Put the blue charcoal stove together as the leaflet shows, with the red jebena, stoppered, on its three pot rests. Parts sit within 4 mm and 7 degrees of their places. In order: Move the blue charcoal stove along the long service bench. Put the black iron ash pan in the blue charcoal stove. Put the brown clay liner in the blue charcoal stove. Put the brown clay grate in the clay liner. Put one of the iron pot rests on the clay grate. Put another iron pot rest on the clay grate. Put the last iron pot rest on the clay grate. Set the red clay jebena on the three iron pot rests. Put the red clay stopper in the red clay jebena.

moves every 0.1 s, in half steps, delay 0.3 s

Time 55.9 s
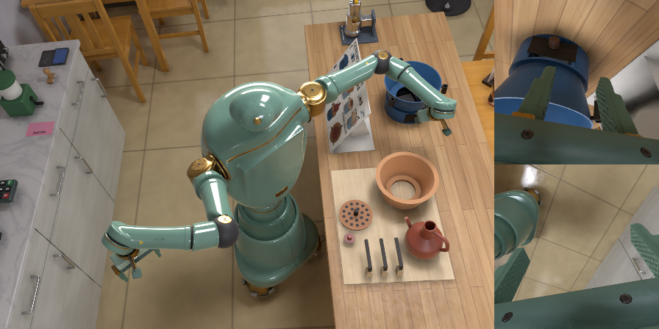C556 R379848390500600500423500436110e448815402 L627908560490589545403500478045e583849588

L455470370469502493500
L456472369469502493500
L453472369469502493500
L457472376471502495500
L461474388475502497500e519496450
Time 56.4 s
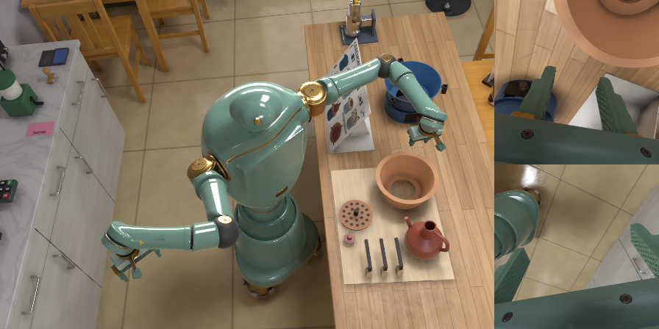C556 R379848390500600500423500436110e448815402 L616901526496598520402500480045e587848582

L468478411483500498500
L478484436492500499500
L490492467
L497496490
hold
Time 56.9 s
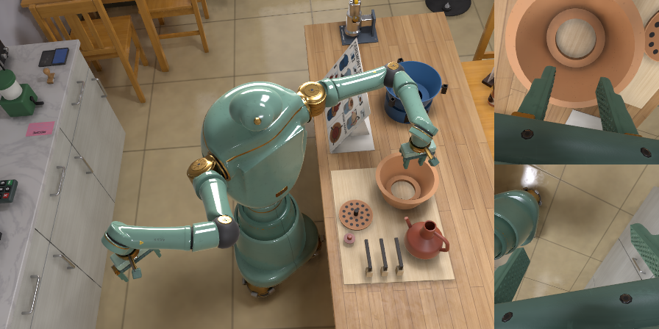C556 R379848390500600500423500436110e448815402 L606895498500600501402500481045e591848570

hold
L500520503
L499546508
L501578517499500498500
L502600522
